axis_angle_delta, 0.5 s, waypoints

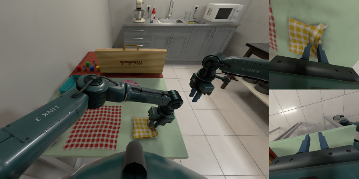R 485 -310 941, 0 0 -100, -100 1 0, 28. L 388 -99 832, 0 27 -96, -1 -96 -27, 22. Base. Head 0 43. Camera 112 0 1347, 73 0 -68, 0 -100 0

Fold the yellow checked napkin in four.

right position: 0.0 0.0 0.0
left position: 0.0 -1.8 1.1; rotation: -1.00 0.00 -0.01 8.6; gripper: 3.2
base: 0.0 0.0 0.0
